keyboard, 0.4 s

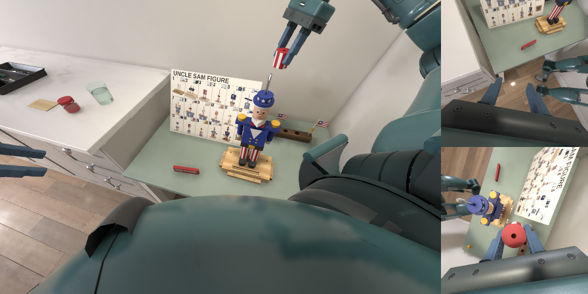R 181 171 470, -30 95 -7, -27 -1 96, 41. L -426 291 184, 44 82 35, 62 1 -79, 51. Base. Head -29 52. Camera 574, 0 78 62, 100 0 0

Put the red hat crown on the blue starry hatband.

R> a15 r37 s63 q18 x10
